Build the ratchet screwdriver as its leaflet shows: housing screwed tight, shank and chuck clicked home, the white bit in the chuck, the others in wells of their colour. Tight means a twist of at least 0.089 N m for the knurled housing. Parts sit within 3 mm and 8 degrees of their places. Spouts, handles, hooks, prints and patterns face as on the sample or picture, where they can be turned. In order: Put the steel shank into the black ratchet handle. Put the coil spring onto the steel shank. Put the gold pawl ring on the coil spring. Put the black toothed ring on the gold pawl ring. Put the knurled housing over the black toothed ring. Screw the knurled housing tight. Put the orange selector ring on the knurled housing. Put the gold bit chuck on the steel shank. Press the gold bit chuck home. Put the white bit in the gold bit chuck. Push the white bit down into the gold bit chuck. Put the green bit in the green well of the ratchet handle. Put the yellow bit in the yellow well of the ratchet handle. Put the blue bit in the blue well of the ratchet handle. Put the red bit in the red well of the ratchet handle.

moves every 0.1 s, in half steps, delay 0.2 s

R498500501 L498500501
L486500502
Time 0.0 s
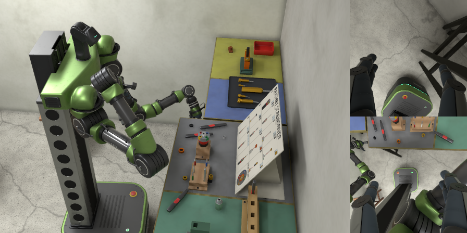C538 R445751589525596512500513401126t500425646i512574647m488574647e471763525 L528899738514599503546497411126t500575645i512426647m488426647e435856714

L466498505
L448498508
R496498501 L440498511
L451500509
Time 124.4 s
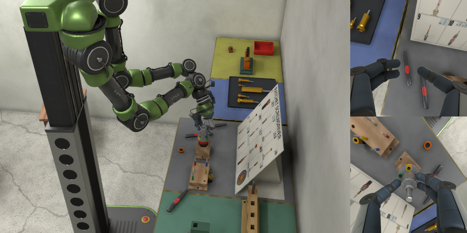C538 R527800613498600500427499568032t500475645i512523646m488524647e452744566 L541805661557582498496500400032t500525630i512476631m488476631e429752651

R500496500501348497500
R502496499503386495500
R502496499503430495500
hold
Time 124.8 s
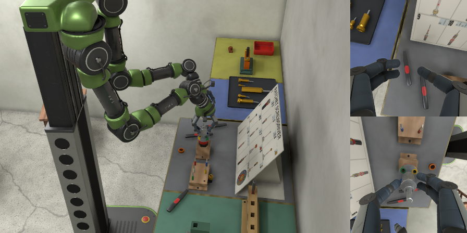C538 R527801613498600499401498488034t500474645i512525646m488525647e444748557 L541805661557582498496500400032t500525630i512476631m488476631e429752651

hold
hold
hold
R497500499500502500500t500501500i500498500m500497500
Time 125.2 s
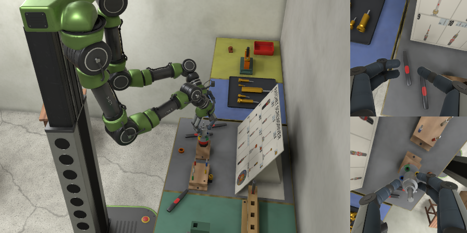C538 R528800613500600500409500459034t500474645i512525646m488525647e442749554 L541805661557582498496500400032t500525630i512476631m488476631e429752651

R497500499500504500500t500504500i500495500m500495500
R497500499500506500500m500495500
R497498499500514500500t500504500i500496500m500495500
R497498497500550500500t500504500i500495500m500494500
R497498497500594500500t500504500
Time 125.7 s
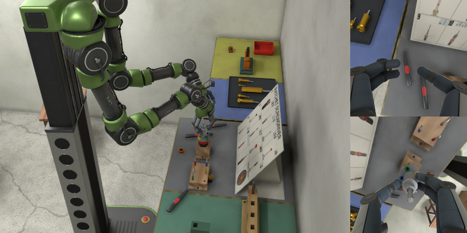C538 R527800613500600500408500460028t500477645i512522646m488521647e442749554 L541805661557582498496500400032t500525630i512476631m488476631e429752651

R499498496500632500500t500501500i500499500m500498499
R499498498499652498500t500506498i500497499m500495498
R499498498499662498500t500511495i500493497m500492496
R499498498499664496500t500513495i500492497m500490496
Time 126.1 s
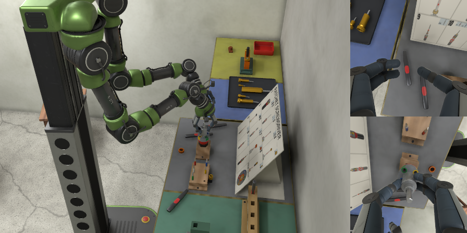C538 R527800613499600500400499497023t500478646i512519647m488519647e444748557 L541805661557582498496500400032t500525630i512476631m488476631e429752651

R499496498497666497500i500492497m500489496
R499496496497660499500
R499494496497620499500
R499494496498572501500
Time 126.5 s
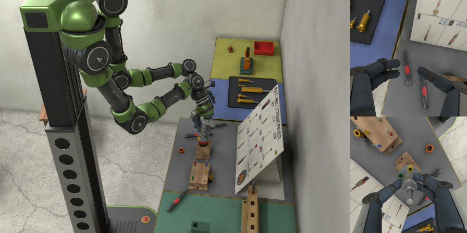C538 R527801613499600501434499575021t500480644i512518646m488518646e452744566 L541805661557582498496500400032t500525630i512476631m488476631e429752651

hold
hold
hold
hold
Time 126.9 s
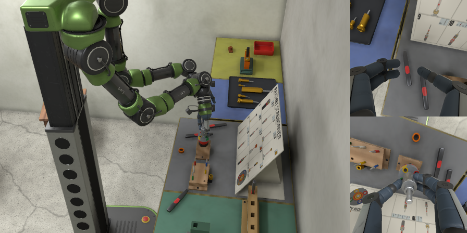C538 R527801613500600500480500598021t500480644i512518646m488518646e459740572 L541805661557582498496500400032t500525630i512476631m488476631e429752651

R497498499500498500500t500510497i500493498m500491497
Rt500504499i500497499m500496499
R497498499500496500500t500499500i500501500m500501500
R497498499500486500500t500498500i500502500m500502500
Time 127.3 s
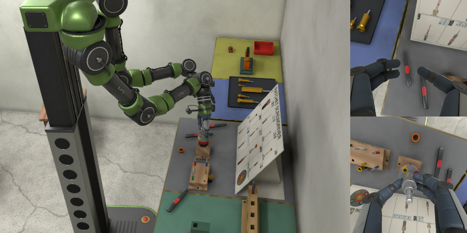C538 R527800613500600500481500598021t500480644i512518646m488518646e460740572 L541805661557582498496500400032t500525630i512476631m488476631e429752651

R497498499500446500500t500497500i500503500m500503500
R497498499500400500500t500497500i500503500m500503500
R499498498502364499500i500503500m500503500
R499498498501346497500t500499500i500503500m500503500
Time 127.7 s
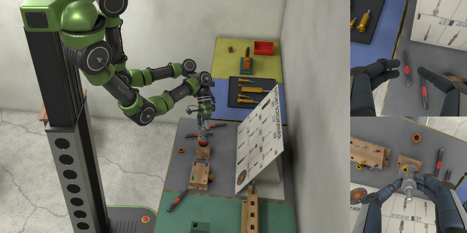C538 R527800613499600500473500596026t500477645i512520646m488520646e459740571 L541805661557582498496500400032t500525630i512476631m488476631e429752651

R499498498501338497500t500499500i500503500m500503500
R499498498501336497500
R499498498501340497500t500499500
R500496500501348496500
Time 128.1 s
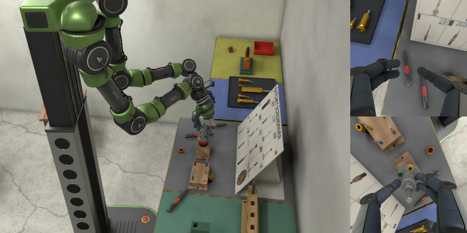C538 R527801613498600500414498551031t500475645i512523646m488524647e449746563 L541805661557582498496500400032t500525630i512476631m488476631e429752651

R502496499503386495500
R502496499503430495500
hold
hold
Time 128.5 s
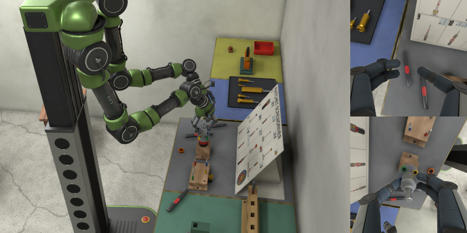C538 R527800613498600499404498472033t500474645i512525646m488525647e443749555 L541805661557582498496500400032t500525630i512476631m488476631e429752651

hold
hold
R497498499500502500500t500501500i500498500m500498500
R499498498500504500500t500504500i500496500m500495500
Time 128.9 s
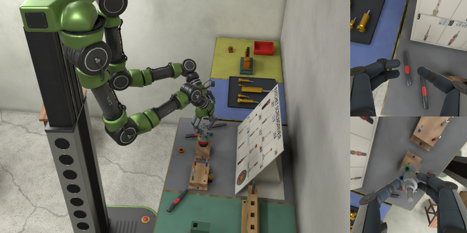C538 R527800613500600500409500459033t500474645i512525646m488525647e442749554 L541805661557582498496500400032t500525630i512476631m488476631e429752651

R499498498500506500500
R499500498500512500500t500504500i500496500m500495500
R497500499500548500500t500504500i500496500m500495500
R497500497500590500500t500504500i500496500m500495500
R497498497500628500500t500500501i500500501m500499499
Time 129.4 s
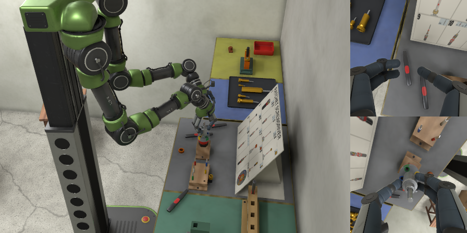C538 R528800613500600500408500461026t500478645i512521646m488521647e443749554 L541805661557582498496500400032t500525630i512476631m488476631e429752651

R499498498499650498500t500505498i500497499m500496498
R499498498497660499500t500510496i500494498m500493497
R499496498497664497500t500513495i500491497m500490497
R499496498497664497500
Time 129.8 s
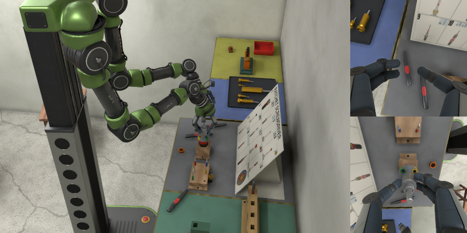C538 R527801613498600500401498516023t500479646i512519647m488519646e445748559 L541805661557582498496500400032t500525630i512476631m488476631e429752651

R499496496497662497500i500491497m500489497
R499496496497626499500m500490497
R499494496
R499494496498534501500
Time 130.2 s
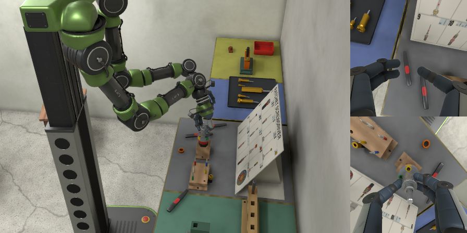C538 R527801613500600501449499586021t500480645i512518646m488519646e455743569 L541805661557582498496500400032t500525630i512476631m488476631e429752651

hold
R497496497500504500500
hold
hold
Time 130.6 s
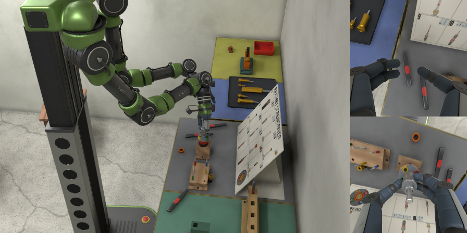C538 R527800613500600500480500598021t500480645i512518646m488519646e459740572 L541805661557582498496500400032t500525630i512476631m488476631e429752651

R497498499500498500500t500510497i500493498m500491498
R497498499500496500500t500504499i500497499m500496499
Rt500499500i500501500m500501500
R497498499500486500500t500498500i500502500m500502500
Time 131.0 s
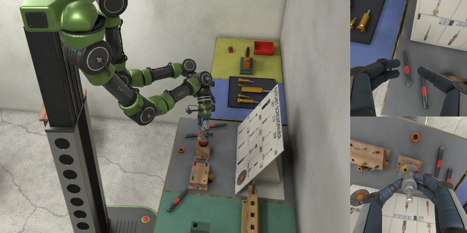C538 R527800613500600500481500598021t500480645i512518646m488519647e460740572 L541805661557582498496500400032t500525630i512476631m488476631e429752651

R497498499500446500500t500497500i500503500m500503500
R497498499500400500500t500497500i500504500m500504500
R500498500500364500500
R499498498500346500500t500498500i500503500m500503500
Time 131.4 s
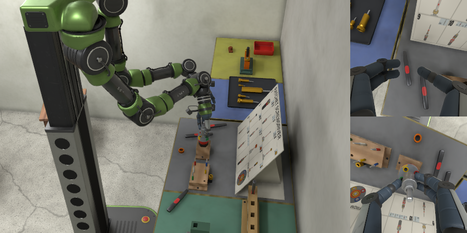C538 R527800613499600500467500594027t500477645i512521646m488521647e459740571 L541805661557582498496500400032t500525630i512476631m488476631e429752651

R499498498501338497500i500502500
R499498498501336497500t500499500
R499498498501340497500t500499500i500501500
R500496500501348497500
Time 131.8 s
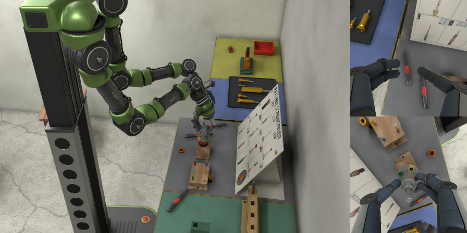C538 R527801613498600500409498541032t500475645i512524646m488525647e449746563 L541805661557582498496500400032t500525630i512476631m488476631e429752651

R502496499503386495500
R502496499503430495500
hold
R499498498
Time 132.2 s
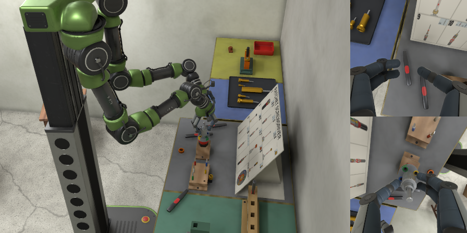C538 R527800613499600499406499467034t500474645i512525647m488525647e443749555 L541805661557582498496500400032t500525630i512476631m488476631e429752651

hold
hold
R497498499500502500500t500502500i500498500m500497500
R497498499500504500500t500504500i500495500m500495500
R497498499500506500500t500504500m500495500
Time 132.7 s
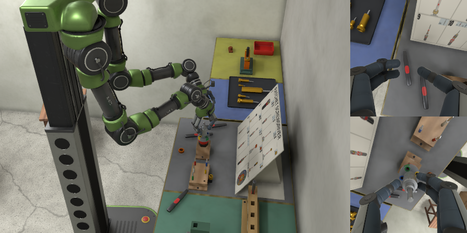C538 R528800613500600500409500459034t500474645i512525647m488525647e442749554 L541805661557582498496500400032t500525630i512476631m488476631e429752651

R499500498500514500500t500504500i500495500m500495500
R497500497500550500500t500504500i500495500m500495500
R497500497500594500500t500504500i500495500m500499500
R499498496500632500500t500503499i500498499m500497499
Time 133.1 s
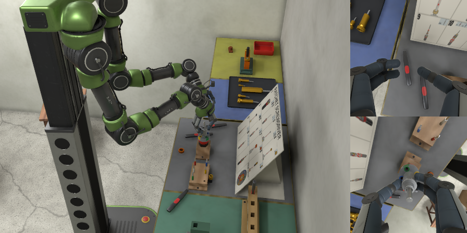C538 R527800613500600500407500463024t500479645i512520647m488520647e442749554 L541805661557582498496500400032t500525630i512476631m488476631e429752651

R499498498500652500500t500508497i500495498m500493497
R501498497499662498500t500513495i500492497m500489496
R499498498499664496500i500491497
R499498498497666497500i500490497
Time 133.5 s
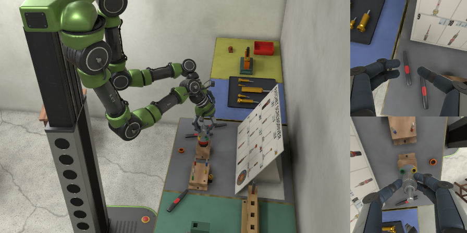C538 R527801613498600500404498529022t500480645i512519646m488519647e446748559 L541805661557582498496500400032t500525630i512476631m488476631e429752651

R497496497497660499500
R499496496497620499500
R499496496497572499500
hold
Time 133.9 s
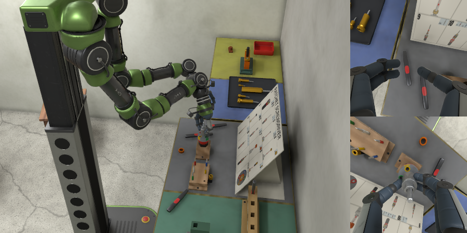C538 R527801613500600501460499592021t500480645i512518646m488518646e455742569 L541805661557582498496500400032t500525630i512476631m488476631e429752651

hold
R497496497
hold
Rt500509497i500492498m500492498
